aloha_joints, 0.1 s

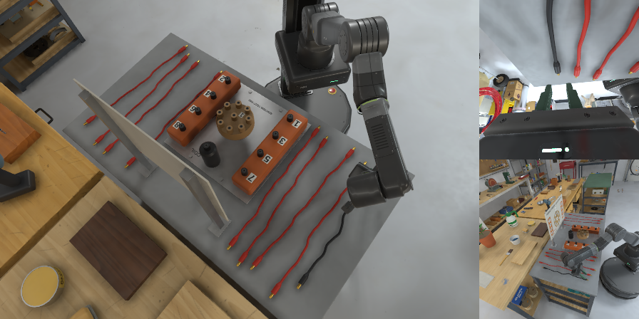R joints 4 61 35 29 110 51, 671 2 65, -39 48 -79, -77 -63 0, 28. Torso joints 342. Base. Camera 970 -370 981, -43 -2 -90, 17 98 -10
[0.067, 1.060, 0.603, 0.501, 1.924, 0.885, 0.26, 0.342, 0.000, 0.000, 0.000]

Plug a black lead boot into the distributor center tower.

[0.073, 1.070, 0.600, 0.517, 1.928, 0.890, 0.26, 0.342, 0.000, 0.000, 0.000]
